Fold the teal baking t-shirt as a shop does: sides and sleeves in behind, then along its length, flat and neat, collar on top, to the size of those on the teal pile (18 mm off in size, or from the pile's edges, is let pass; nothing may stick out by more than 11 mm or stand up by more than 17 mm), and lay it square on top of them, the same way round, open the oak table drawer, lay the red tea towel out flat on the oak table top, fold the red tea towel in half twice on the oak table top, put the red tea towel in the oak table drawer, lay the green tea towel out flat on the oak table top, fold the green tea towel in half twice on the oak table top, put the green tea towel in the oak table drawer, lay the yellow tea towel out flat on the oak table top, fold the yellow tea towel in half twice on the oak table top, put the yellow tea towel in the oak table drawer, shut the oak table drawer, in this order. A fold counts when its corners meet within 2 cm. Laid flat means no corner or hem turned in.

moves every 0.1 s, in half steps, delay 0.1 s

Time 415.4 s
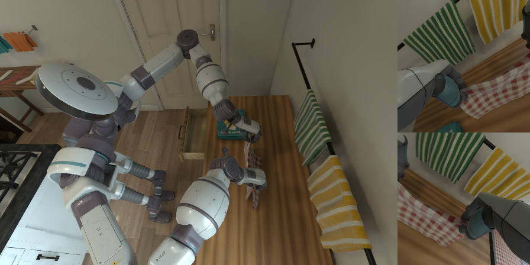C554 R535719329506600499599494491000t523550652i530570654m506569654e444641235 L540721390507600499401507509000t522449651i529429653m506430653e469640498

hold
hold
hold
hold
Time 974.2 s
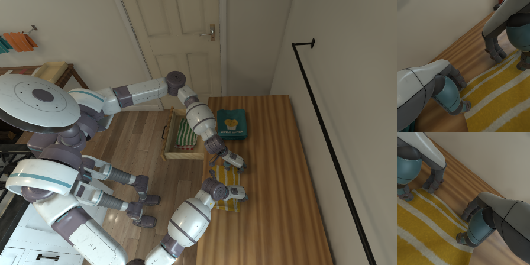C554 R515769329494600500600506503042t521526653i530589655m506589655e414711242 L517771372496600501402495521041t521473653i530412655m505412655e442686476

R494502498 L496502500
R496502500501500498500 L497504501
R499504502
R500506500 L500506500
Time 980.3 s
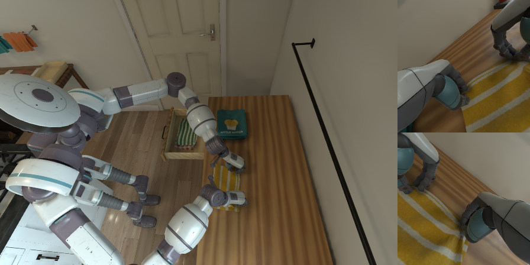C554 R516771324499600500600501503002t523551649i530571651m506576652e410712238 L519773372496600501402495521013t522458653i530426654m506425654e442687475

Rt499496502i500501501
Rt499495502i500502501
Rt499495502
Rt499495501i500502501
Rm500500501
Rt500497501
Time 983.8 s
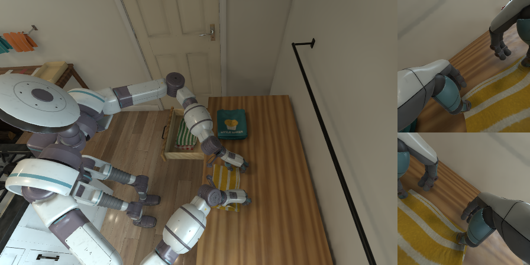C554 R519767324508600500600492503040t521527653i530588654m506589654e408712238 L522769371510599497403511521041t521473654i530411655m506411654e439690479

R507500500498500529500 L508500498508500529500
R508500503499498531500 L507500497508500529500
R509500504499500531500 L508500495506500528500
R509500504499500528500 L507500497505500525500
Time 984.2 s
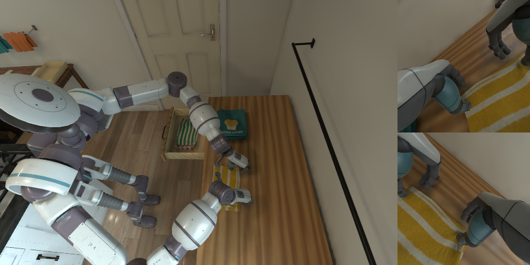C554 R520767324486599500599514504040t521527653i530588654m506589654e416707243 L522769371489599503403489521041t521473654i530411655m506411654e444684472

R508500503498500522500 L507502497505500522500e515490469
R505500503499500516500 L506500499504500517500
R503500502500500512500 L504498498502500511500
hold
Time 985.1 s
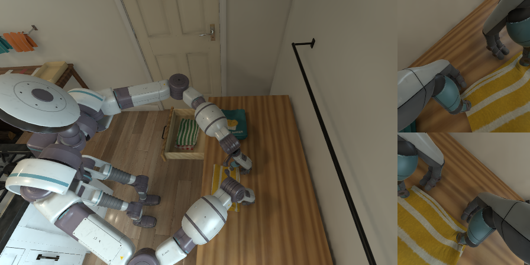C554 R521767325469595499595531503040t521527653i530588654m506589654e423704251 L523770370473596506406473520041t521473654i530411655m506411654e448682464

R502500501501500491500 L503500499498500492500
R502500501501500484500 L503500499497500486500
R499498502501500479500e483502475 L504500500496500481500
R500498500501500479500 L502504501496500481500e490502522
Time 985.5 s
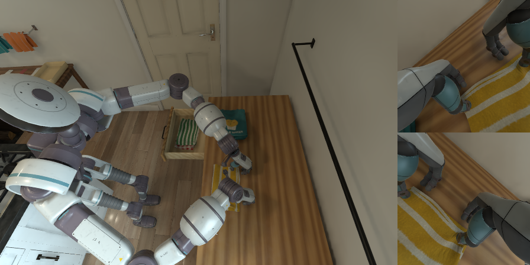C554 R521767325476597499597524504040t521527653i530588654m506589654e421705249 L524770370479598504405478521041t521473654i530411655m506411654e447683466

R500498500501500477500 L503504499496500481500
R500502500501500477500 L504504500496500481500
R498504499501500479500 L500508500496500481500
R500506496502500482500 L500508500496500481500
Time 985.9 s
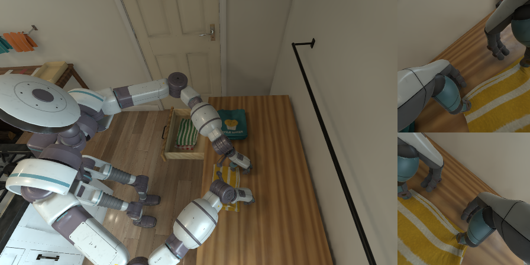C554 R522767325492600499600508504040t521527653i530588654m506589654e417707244 L525771370493600501402493521041t521473654i530411655m506411654e445684471

R500508496502500482500 L499510502496500483500
R500510493501500487500 L500508500498500489500
R499508494501500491500 L500506500498500492500
R500508496
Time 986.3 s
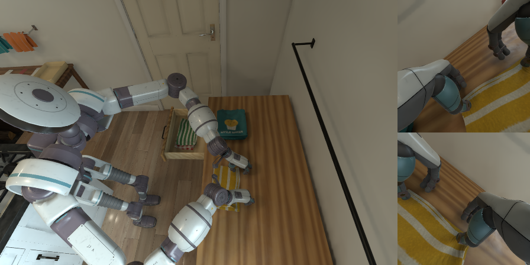C554 R523768324505600500600495504041t521527653i530588654m506589654e412710240 L526772370505600499402505521041t521473654i530411655m506411654e443688474

R500508496
R502506494 Lt500500499
R500506493
R501502491
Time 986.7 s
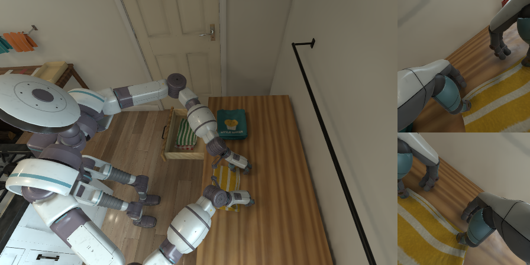C554 R523770323506600500600494504040t521527653i530588654m506589654e411711240 L526772370507600498403507521041t521473654i530411655m506411654e442688474

R502502489
R502502489
R502502489
R502502489
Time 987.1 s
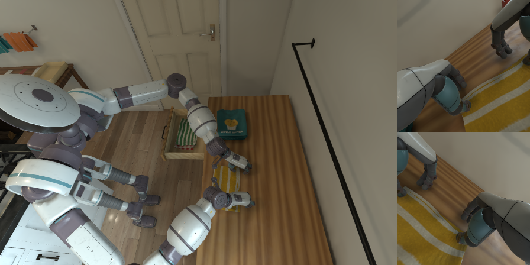C554 R523770321506600501600494504040t522528653i530588654m506589654e410711239 L526772370507600499403507521041t521473653i530411655m506411654e442688474

R501502491
R500502493t498500499 Lt500500501
hold
hold
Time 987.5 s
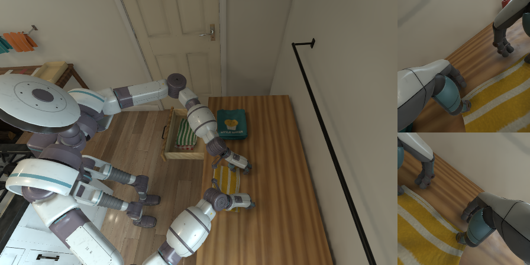C554 R523770320506600501600494503040t523528653i530588654m506589654e410711238 L526772370507600498403507521041t522473653i530411655m506411654e442688474

Rt497500500
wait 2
R502498501499500502500 L500500500501500503500t499500500
R502494504500500504500 L501496498501500506500
R503492507499500509500 L503494499502500508500
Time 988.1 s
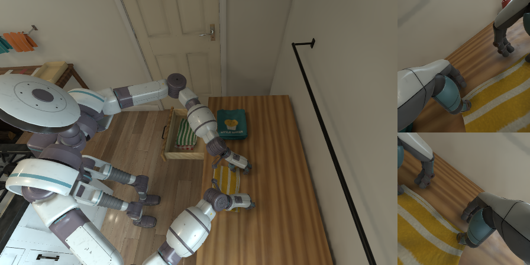C554 R523769320505600500600495503040t520528653i530588654m506589654e410710238 L525772370505600499402506521040t521472654i530411655m506411654e443688474

R502490508500500512500t501500500e521482511 L503492499502500511500e510478488
R501492510499500516500 L501494498502500516500
R501496510500500519500 L501494498504500519500
R499500513499500521500 L500500500504500519500
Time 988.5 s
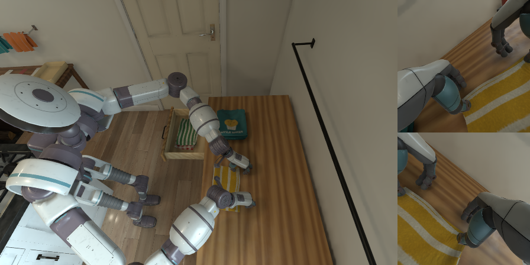C554 R523768321495600500600505503040t521528653i530588654m506589654e415707242 L525771370496600501402496521040t521472654i530411655m506411654e445684471

R501500513499500521500 L499500497504500519500
R500500514498498522500 L498500499504500519500
R498502511498500522500 L498498499504500519500
R498502511499500521500 L497500498504500519500
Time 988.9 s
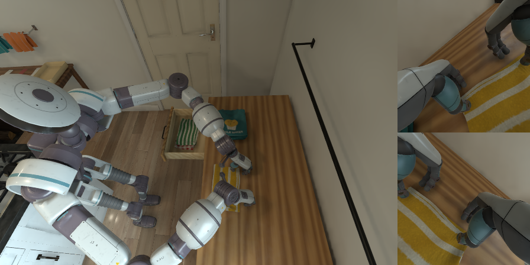C554 R522768324481598499598519504040t521528653i530588654m506589654e420705246 L525771370483599504404483521040t521472654i530411655m506411654e447683467

R499502509500500519500 L496502500504500519500
R498502506500500514500 L496504500503500514500e508490484
R496504502499500509500 L496504500502500508500
R495502504498500506500 L496502500
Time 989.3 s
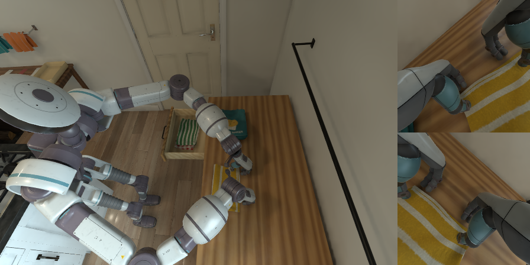C554 R521769326467594499594533503040t521528653i530588654m506589654e424704252 L523771370470595506407469520040t521472654i530411655m506411654e449681462

R496500502500500504500 L497502501502500501500
R494500501 L493502503
R488502500 L489500502
R486502500e495494490 L484500502
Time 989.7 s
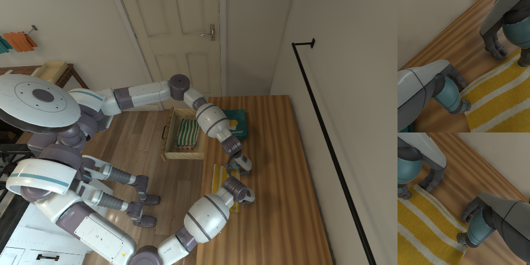C554 R520769326465594499594535504040t521528653i530588654m506589654e425704253 L522772370469595507407468520040t521472654i530412654m506411654e449681462

R484500502 L483500501
R483500504 L483500501
R483500501 L483502501
R484500499 L484500502
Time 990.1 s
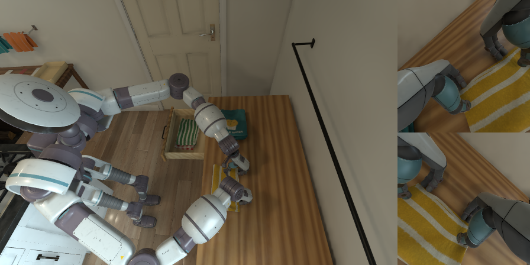C554 R516769327465594499594535504040t521528653i530588654m506589654e423704251 L519772370469595507407468520040t521472654i530411654m506411654e448681464

R486500500 L484500502
R486500503 L487500501
R487500501 L490500501
R493500500 L493500500
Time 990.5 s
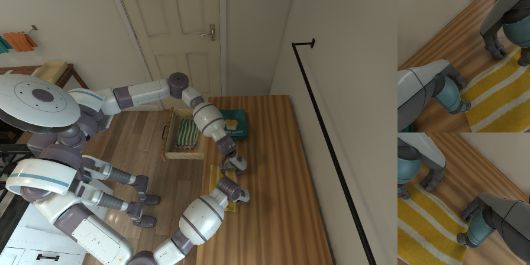C554 R513769327465594499594535503040t521528653i530588654m506589654e422704249 L516772371469595507407468520040t521472654i530411654m506411654e448681466

hold
hold
hold
R494500501 L496500500
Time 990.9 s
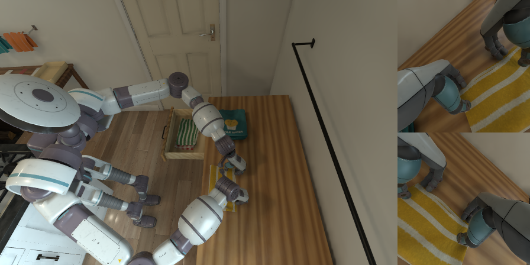C554 R512769327465594499594535503040t521528653i530588654m506589654e421705248 L515772371469595507407468520040t521472654i530411654m506411654e447681467

R487500501 L488500500
R483500501 L483500501
R480500501 L479500503
R477500502 L476502504
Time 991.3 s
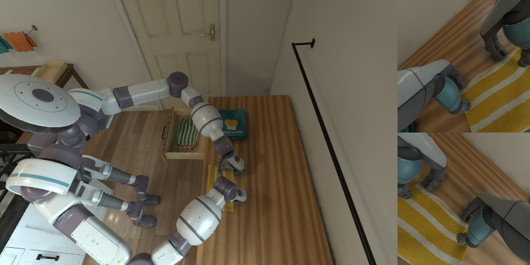C554 R509769327465594499594535503040t521528653i530588654m506589654e420705247 L511772371469595507407468520040t521472654i530411654m506411654e447681469

R475500503 L476502504
R476498501 L475500503
R476500501 L475500503
R476500501 L476500501e496494509
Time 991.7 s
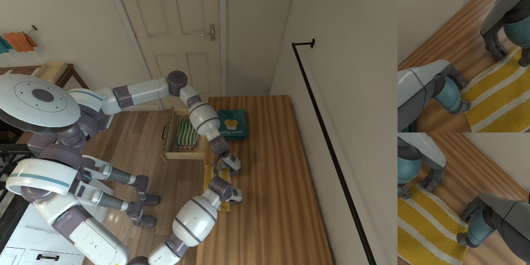C554 R504769327465594499594535503040t521528653i530588654m506589654e418706245 L507772371469595507407468520040t521472654i530412654m506411654e445682471

R475500503 L477500502e496494509
R475500503 L476502504e495496511
R475502503 L475502503
R476500504 L475500503
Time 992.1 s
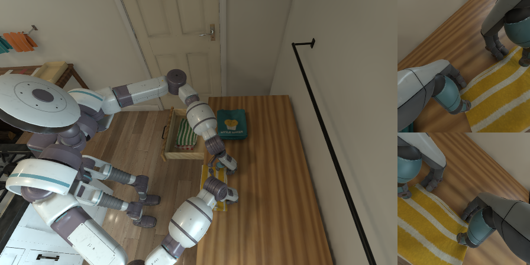C554 R499769328465594499594535503040t521528653i530588654m506589654e416706242 L501772372469595507407468520040t521472654i530412654m506411654e444681474

R477500502e493494488 L476500501
R478500500 L477502502
R481498500 L480502501
R483500501 L484502502
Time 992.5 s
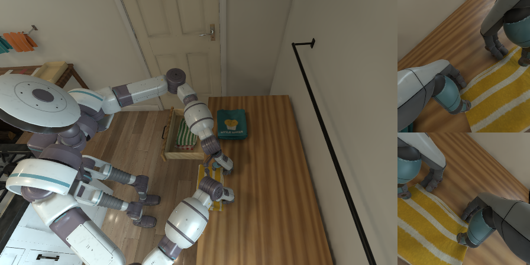C554 R494769328465594499594535503040t521528653i530588654m506589654e414706239 L496772372469595507407468520040t521472654i530412654m506411654e443681476

R489500502 L489502502
hold
hold
R500500500
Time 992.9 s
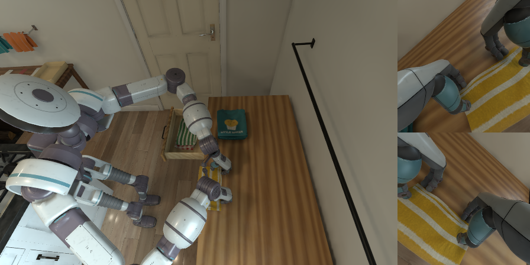C554 R492769329465594499594535503040t521528653i530588654m506589654e413706239 L494772373469595507407468520040t521472654i530412654m506411654e442681477

hold
hold
Li500500501
hold
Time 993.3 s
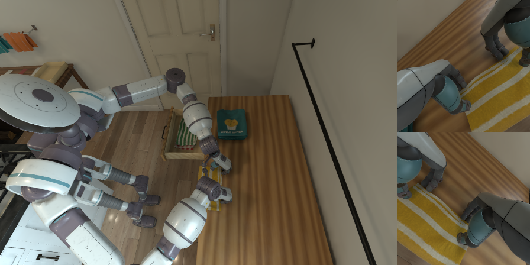C554 R492769329465594499594535503040t521528653i530588654m506589654e413706239 L494771373469595507407468520040t521472654i530412655m506411654e442681477

hold
Li500499500
L498500499
R501494498499500497500 L500496500500500500500
R501486498500500493500 L500490500499500497500
R498482499500500488500 L500482500499500494500
R494482498500502486500t501499500i500501500m500501500 L497480501498500492500t500501500
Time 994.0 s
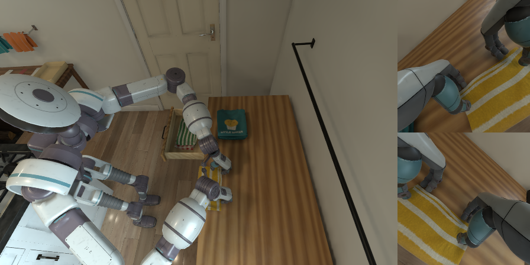C554 R492766328470595499595530503040t521528653i530588654m506589654e412705237 L494769372471595506407470520041t521472654i530411655m506411654e442680478

R488486497501500479500 L491484503496500483500
R481490497502500475500t500498500i500502500m500501500 L481488507495500478500i500499500m500499500
R467494500502500475500m500501500 L467492510495500475500t501501500e476500537
R458496502501500472500m500501500 L457492511495500475500
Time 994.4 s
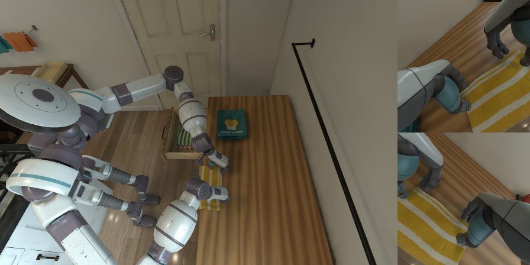C554 R489764328486599499599514503043t521526653i530590654m506590654e405706231 L491767374485599503403485521042t521473654i530411655m506411654e438680484

R451496502501500472500m500501500 L450494511495500475500t500502500i500499500m500499500
R447498501502500475500t500499500i500501500m500501500e454510468 L448498514496500476500t500501500
R446500503502500475500m500501500e455510471 L448498514496500476500t500502500i500499500m500498500
R448502502500500474500t500497500i500502500m500502500e454516475 L449500512495500475500t500501500m500499500
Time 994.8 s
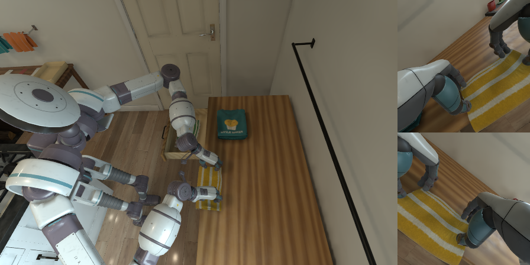C554 R480763328504600500600496503045t521525653i530591654m506591654e397708226 L482765376502600500402502521044t521474654i530410655m506410654e433683491

R453504503500500474500m500502500e456520479 L452504512494500477500t500502500i500498500m500498500
R456508502501500477500i500502500m500502500 L456508510495500478500t500501500i500499500m500499500
R458514502501500479500t500498500i500503500m500503500 L459514509495500478500t500503500i500496500m500497500
R460520500501500479500t500498500 L459520509497500479500t500501500i500499500m500499500
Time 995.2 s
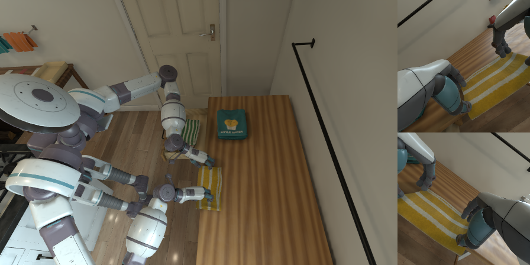C554 R471764329523597501597477503049t521523653i530593654m506593654e388712221 L473766378519598495404520521048t521476654i530408655m506408655e426688497

R461524501501500479500t500497500i500503500m500503500 L461524508497500479500t500504500i500496500m500497500e476536511
R463526502501500479500 L465526506495500478500t500501500i500500499m501500500e478536508
R473526502499500480500t501496500i500503500m500503500 L473526504495500478500t500504500i500497500m500496500
R481528500500500481500 L482528505497500479500t500504500i500497500
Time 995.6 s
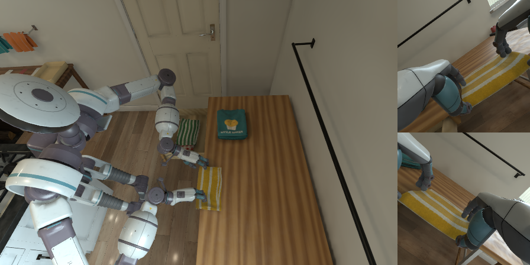C554 R463768329538593502593462503055t521520653i530596654m506596655e379718219 L465770379535593492409536520053t521479654i530406655m506406655e421696500

R490526501501500487500e480518501 L491526503498500484500
R494526501501500491500e491512503 L494526501499500490500
R497522501499500494500 L498522499498500492500
R498522499499500494500t500500501 L500520500499500494500
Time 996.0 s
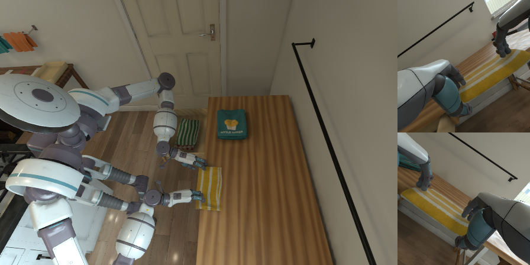C554 R462773330546589502589454503060t522518653i530598654m506598655e374722219 L464774379544589490413545519059t521482654i530402655m506402655e418703500

R498516499 L497516501499500494500
R498510499t500501500 L497510501
R500504500 L500506500
hold
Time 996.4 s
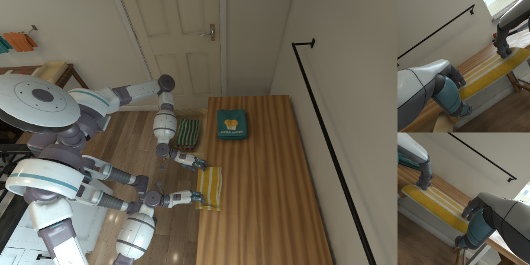C554 R461776330548588501588452503059t522518653i530598654m506598655e373724220 L464777379547587490415549519060t521482654i530402655m506402655e416706500

hold
hold
hold
R501504498501500491500m500499500 L500504500498500492500t500499500i500501500m500501500
R503508499502500482500t500503500i500498500 L502508501496500483500t500498500e496516495
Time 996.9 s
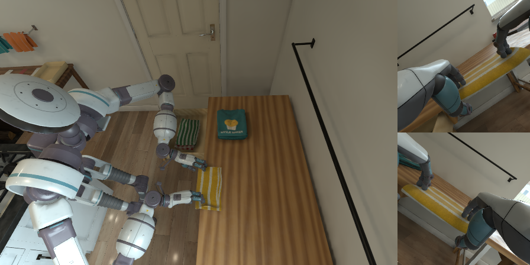C554 R462776330549587502587451503059t522519653i530598654m506598655e373724220 L464777379548587490415549519060t521482654i530402655m506402655e417706500

R500512500501500477500t500508499i499495500m500497499 L500512500495500478500
R503512499501502472500t500502500i500498500m500498500 L503512499495500475500t500498500i500502500m500502500
R502514501502502471500t500503500i500498500m500498500e482526510 L503514499494500472500t501496500i500503500
R503514499500500471500t500498501 L503512499492500471500t500499500i500502500
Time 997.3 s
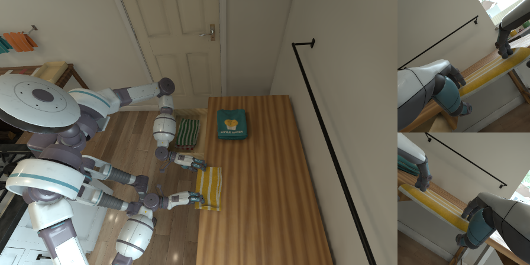C554 R463778329564577502577436502052t522523653i530595654m506596654e368729221 L465779379562578487424563517056t521480654i530404655m506404655e415711499

R504512500500500471500t500501500 L504512500494500472500t500497500i500503500m500501500
R504510500501500472500t500505500i500497500m500498500 L506512499496500473500t500499500m500502500e496528483
R504508500502500475500t500501500i500498500m500497500 L506508499495500475500t500498500m500501500e500524481
R506508502501500479500t500503500m500499500 L506506499495500478500t500493499i500505499m500503499e500522486
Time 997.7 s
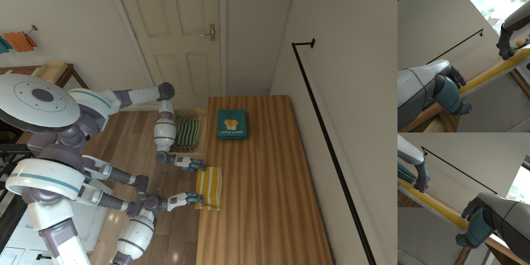C554 R464779329579561502561421502047t522526653i530593654m506594654e365734224 L466780379577561483440579513051t521477654i530407655m506406655e413719496

R506504502501500484500t500508499i500495500m500497500 L506504499496500483500t500497500i500504500m500503500
R507498500501500491500t500502500i500498500 L506500499498500492500t500496500i500505500m500505500
R506494499499500502500t500503500i500496500m500495500 L506494499501498503500t500497500i500504500
R503492499499500513500t500502500i500496500m500495500 L504490500503498514500t500496500i500505500m500505500
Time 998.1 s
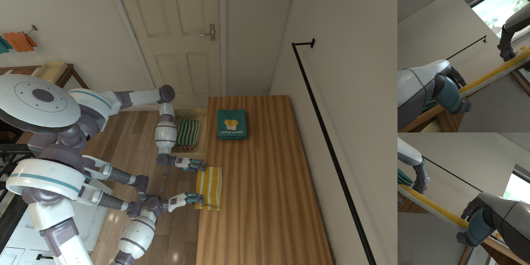C554 R465779330584555503555416502041t522529653i530590654m506591654e365736225 L467780379581555482446583512043t521473653i530411655m506410654e413721494

R503488499500500522500m500495500 L504488500505500522500t500496500i500505500m500505500
R503486499500500526500i500496500m500495500e516472486 L503488499505502525500t500496500i500505500m500505500e509466515
R502486501498500529500t499502500i500496500m500495500 L503488499506500528500i500502500m500501500e513462513
R502488501499500531500i500496500m500495500 L503488499507500530500t500490498i500507498m500503499
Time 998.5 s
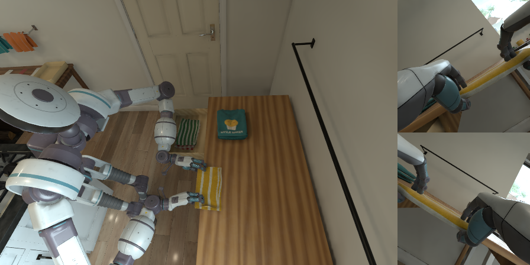C554 R466777330574568502568426502033t522531653i530585654m506585654e367733223 L467778379572568484434574515033t522468653i530415655m506415654e414716497

R503490499499500528500t500503500i500496500 L501490498506500528500t501483496i500512497m500505498
R503490499499500523500t500501500i500499500m500499500 L501490498505500522500t501483495i500513497m500506498
R503494499500500514500t501509499i500494499m500496499 L503494499503500514500t501487496m500505499
R504496500t501516496i500490497m500493498 L506496502i500509498m500504500
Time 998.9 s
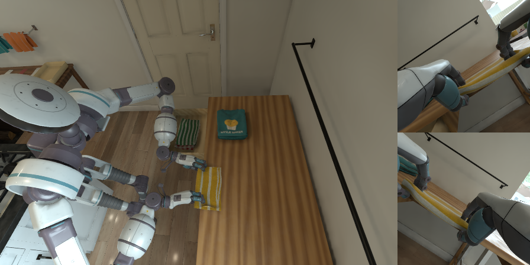C554 R465775330560580502580440502028t521534653i530582654m506583655e370728221 L467776378558580487422560517013t523455650i530423653m506420653e416710499

R504498500499500497500t501517496i500489497m500493498 L504500500499500497500i499508498m500503500
R503500502499500494500t501512496i500491497m500493498 L504504500499500494500t500495499m500504499
Rt501508498i499493499 Li500508498
Lt501495499
